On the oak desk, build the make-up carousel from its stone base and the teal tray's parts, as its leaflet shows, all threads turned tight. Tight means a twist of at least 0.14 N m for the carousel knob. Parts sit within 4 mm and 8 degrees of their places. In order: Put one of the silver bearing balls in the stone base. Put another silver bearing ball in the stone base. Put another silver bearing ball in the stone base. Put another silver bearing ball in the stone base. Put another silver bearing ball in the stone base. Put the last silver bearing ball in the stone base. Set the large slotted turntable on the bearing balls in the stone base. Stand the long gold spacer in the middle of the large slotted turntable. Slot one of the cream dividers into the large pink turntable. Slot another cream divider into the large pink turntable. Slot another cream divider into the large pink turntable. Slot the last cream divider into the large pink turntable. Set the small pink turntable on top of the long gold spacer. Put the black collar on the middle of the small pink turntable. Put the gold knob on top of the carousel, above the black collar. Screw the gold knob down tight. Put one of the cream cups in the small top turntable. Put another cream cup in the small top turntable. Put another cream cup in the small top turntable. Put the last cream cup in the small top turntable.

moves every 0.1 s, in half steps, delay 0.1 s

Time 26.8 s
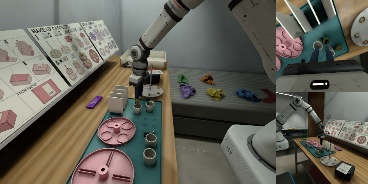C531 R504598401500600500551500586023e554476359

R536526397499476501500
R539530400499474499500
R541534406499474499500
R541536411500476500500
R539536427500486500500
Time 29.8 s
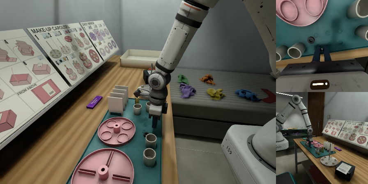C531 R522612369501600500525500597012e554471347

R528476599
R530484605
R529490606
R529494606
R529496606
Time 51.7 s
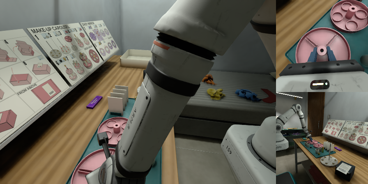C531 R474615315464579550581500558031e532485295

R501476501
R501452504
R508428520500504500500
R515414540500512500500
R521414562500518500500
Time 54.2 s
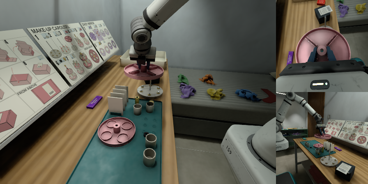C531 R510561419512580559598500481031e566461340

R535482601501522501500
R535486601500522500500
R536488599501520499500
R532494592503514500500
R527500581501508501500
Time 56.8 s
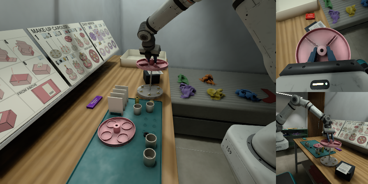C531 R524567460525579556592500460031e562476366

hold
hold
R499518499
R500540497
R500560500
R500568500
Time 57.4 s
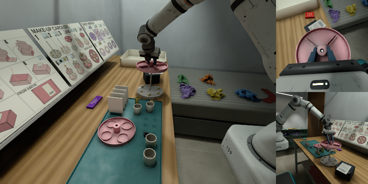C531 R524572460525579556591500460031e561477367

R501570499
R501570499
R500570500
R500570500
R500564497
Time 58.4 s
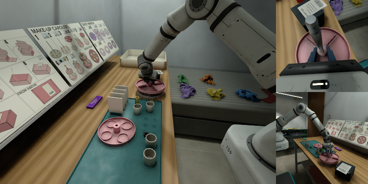C531 R524605460525579556591500459031e552494377

R500508500
hold
hold
hold
R500500500500500500510
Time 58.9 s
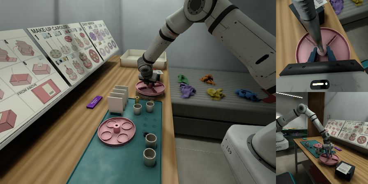C531 R524608460525579556591500460031e552495378

hold
hold
hold
R500496497
R496482487
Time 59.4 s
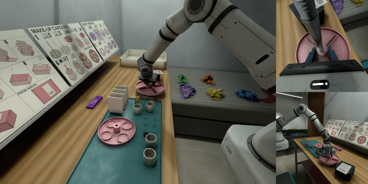C531 R524608460525579556592500460041e552495378

R488466475
R483462464494496503500
R479466459488490505495
R475476452480484508500
R470482443476480509500
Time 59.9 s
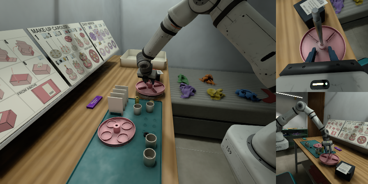C531 R521601454523581555592500462041e553488373

R468486435473478509500
R466488433470476508500
R466492433469476507500
R468494435469476504500
R468496432469476504500
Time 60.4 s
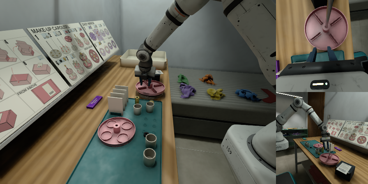C531 R513597436506594534598500482036e556480366

R469498431469478504500
R469498433469478501500
R472500436470478500500
R476504444475480499500
R481508452480486499500
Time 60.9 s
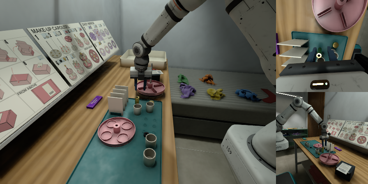C531 R504596418500600508600500503036e556479364

R485512465489492499500
R488514478
R495510488
R500504497
hold
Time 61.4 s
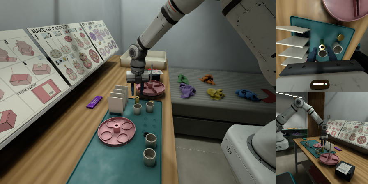C531 R501599410500600499599500510036e553480363

hold
R500514500
R500526500
R500530500
R500526500
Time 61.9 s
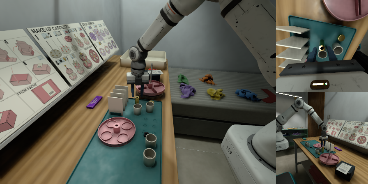C531 R501602410500600499599500510036e552482364

R500518500
R500512500
hold
hold
R500500500500500500464
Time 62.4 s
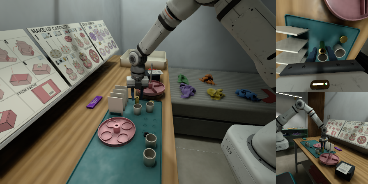C531 R501606410500600499599500510036e550484365

hold
hold
hold
hold
hold
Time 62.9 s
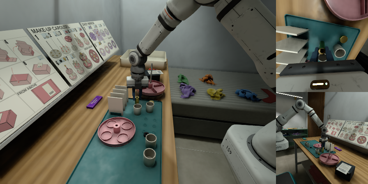C531 R501606410500600499599500510022e550484365

R500496500
R500478500
R501456501
R504430507500496500500
R509414516500492500500
R514406530500488500500
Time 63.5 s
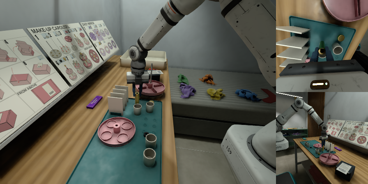C531 R501598411500600499599500511022e553480363

R521408541500486500500
R524414551500486500500
R528418558500486500500
R531422564500486500500
R532426568501486499500
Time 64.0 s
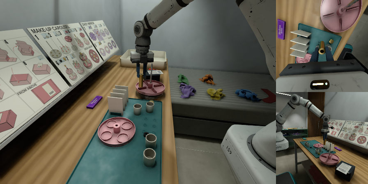C531 R507574422499600499597501523022e563473362

R533430572500484497500
R535434574500484500500
R536442575500486500500
R536446575500488500500
R533458572500488500500
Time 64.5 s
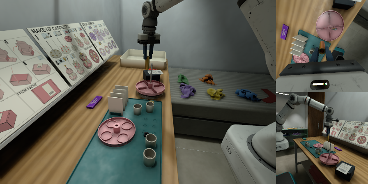C531 R515556441499600499593501537022e568475369

R531470564500488500500
R526490552
R519506539
R510518523
R502520509
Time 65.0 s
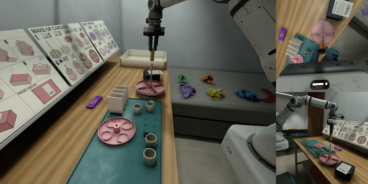C531 R522549456499600499590501544022e569482378

R501512501
hold
hold
hold
R499500499
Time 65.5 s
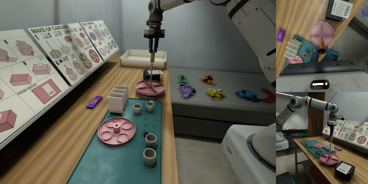C531 R523553458500600499590501544022e569483379

R499504499
R499508499
R500512500
R500512500
R500510500
R500510500
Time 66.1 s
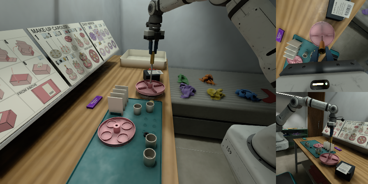C531 R523555458500600499590501544022e569483379

R500510500
R500510500
R500510500
R500510500
hold
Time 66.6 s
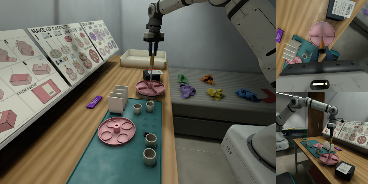C531 R523558458500600499590501544022e569484380

hold
hold
R500518500
R500540500
R500558500
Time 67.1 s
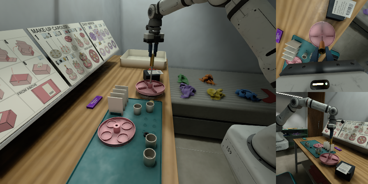C531 R523560458499600499590501544022e569484380

R500564500
R500566500
R501566499
R501562499
R500554500
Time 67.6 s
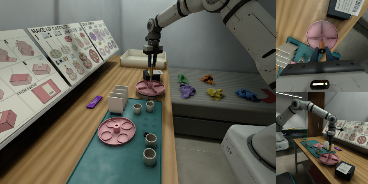C531 R523577458500600499590501543022e567488383

R500544500
R500534500
R500522500
R500516500
hold
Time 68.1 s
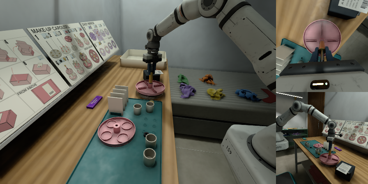C531 R523588458500600499590501543022e566492385

hold
hold
R500500500500500500511
hold
hold
hold
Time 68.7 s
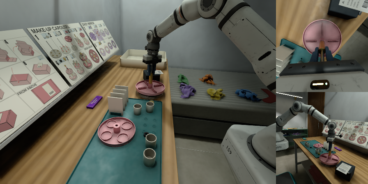C531 R523589458500600499590501543023e565492386

hold
hold
R501496499
R500484500
R501472499
R503472489500498500500
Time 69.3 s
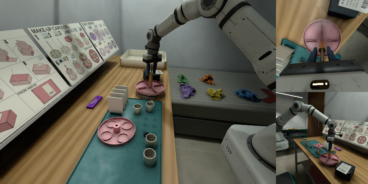C531 R523587458500600499590501543033e566492385

R507480478500496500500
R499486463500488500500
R490488453500476500483
R471490448500468500500
R457492450500466500500
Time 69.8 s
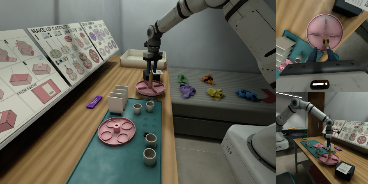C531 R522582449499600499584501555033e567485380

R446496455499464499500
R441498459500464500500
R438502464500464500500
R437504466500464500500
R435506470500464500500
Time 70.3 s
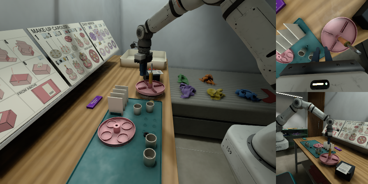C531 R507582438500600499561500579016e560483374

R435506470499466501500
R435508473499466501500
R433510474501464501500
R437514476500464500500
R442514477500468500500
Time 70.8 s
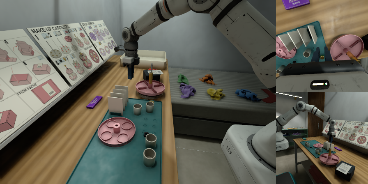C531 R490584431500600499532501595016e551488371

R448518482500476500500
R457520485501484501500
R471522489501492501500
R483520494
R493512498
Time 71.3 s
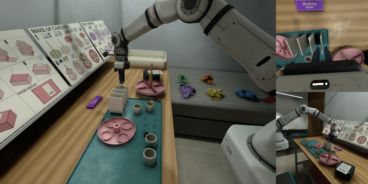C531 R479589426500600500516500599016e543495370

hold
hold
hold
hold
R500516500
R500532500
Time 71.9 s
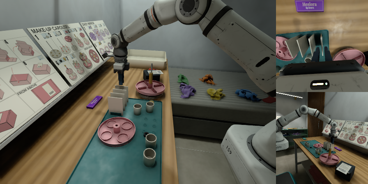C531 R478590426500600500516500599016e543496370

R500538500
R500532500
R501522499
R501514499
R500508500
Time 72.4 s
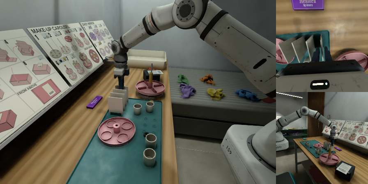C531 R478598426500600500517500599016e541500372

hold
hold
R500498500500498500484
hold
hold
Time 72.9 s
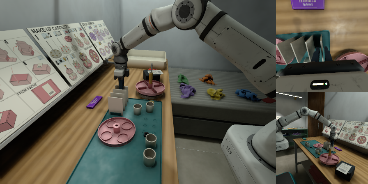C531 R478599426500600500516500599015e541500372

hold
hold
hold
R501496501
R500480500
R503462500
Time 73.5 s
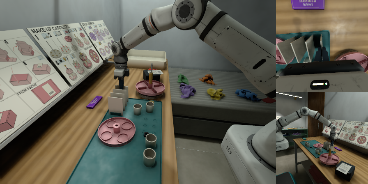C531 R478598426500600500516500599003e541500372

R511454498
R527456497500498500500
R555460496499490499500
R582464498499484499500
R600468503500480500500
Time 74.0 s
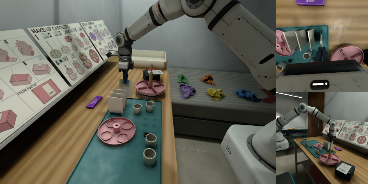C531 R486588426500600500511500599003e546491369

R604474511500478500500
R605478521499478499500
R603480530499478499500
R600482542500478500500
R597484550500478500500
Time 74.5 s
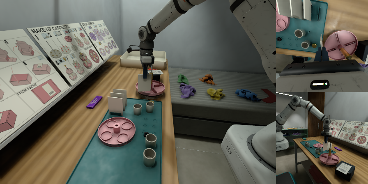C531 R514581431500600499491501600003e562478368

R589486559501478499500
R582488569501478499500
R571492576500480500500
R560496581499480499500
R543498580501482499500
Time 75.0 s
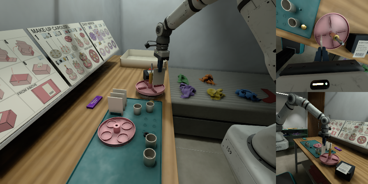C531 R535578449499600499471501596003e573477375

R524500570501486499500
R503506554
R485512538
R482520519
R487524504
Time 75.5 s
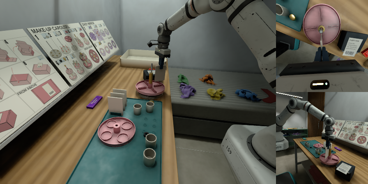C531 R538580464500600499463501593003e574487386

R496524498
R499522499
R500514500
hold
hold
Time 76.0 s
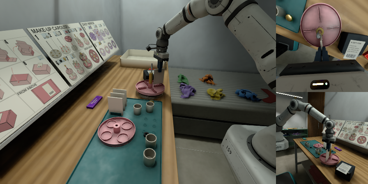C531 R537585464500600499464501593003e573490387

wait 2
R499500499
R496504498
R494508497
R496510498
R499508499
R500508500
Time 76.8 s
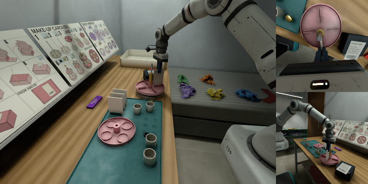C531 R536587463500600499464501593003e572491387

R500510500
R500512500
R500510500
R500510500
R500508500
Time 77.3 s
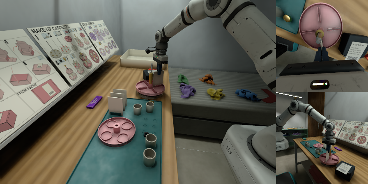C531 R536589463500600499464501593003e572492388

hold
hold
hold
hold
R500500500500498500510
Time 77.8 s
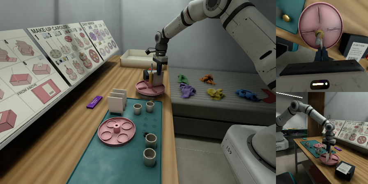C531 R536591463500600499464501593003e571492388

hold
hold
hold
R500490500
R500472500
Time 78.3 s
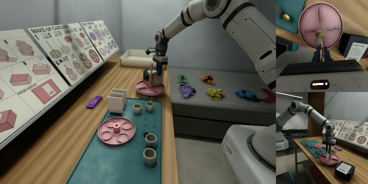C531 R536591463500600499463501593013e571492388

R500462497
R499466490
R494474473500504500500
R487482450500508500500
R477488427500514500503
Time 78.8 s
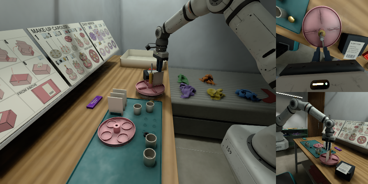C531 R536584462500600499463500593013e572487385

R466492412500518500500
R455496409500520500500
R445498410500522500500
R437502416499522501500
R429504424499522501500
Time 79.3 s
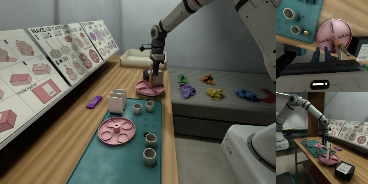C531 R527582441500600500478500597016e569476372

R420504432499522501500
R415506439499520499500
R410508449499520499500
R404512457499522501500
R402512467500522503500
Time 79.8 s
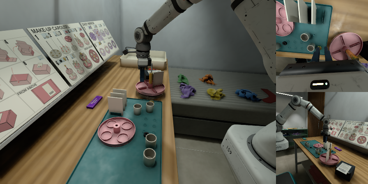C531 R505583421501600500499500600016e559477364

R406516477500520500500
R414518486500516500500
R428520495499510501500
R448518499
R469518501
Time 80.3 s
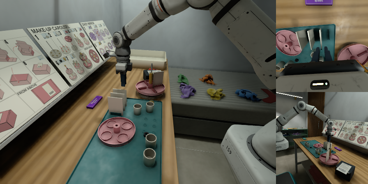C531 R481587415501600499516501599016e545488364

R484514501
hold
hold
hold
R500516500
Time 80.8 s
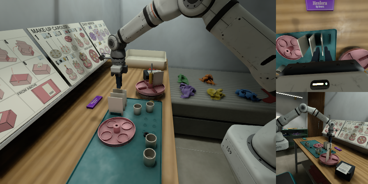C531 R477590416500600499516501599016e542491365

R500532500
R500538500
R501532501
R501522501
R500516500
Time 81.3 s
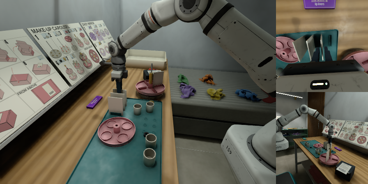C531 R477598416500600499516501599016e541494366

hold
hold
R500498500500500500484
hold
hold
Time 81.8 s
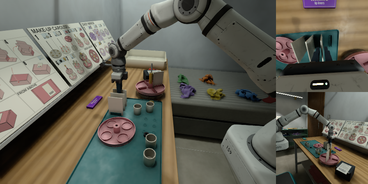C531 R476599416500600499516501599011e540495366

hold
R500496500
R500478500
R501458501
R504450513500506500500
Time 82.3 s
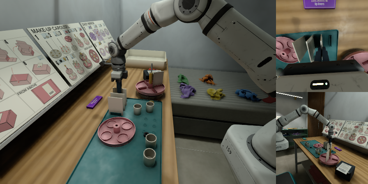C531 R476598416500600499516501599003e540495366

R507454529500512500500
R513460550500522500500
R522464566500532500500
R529472576500538500500
R533478578501538499500
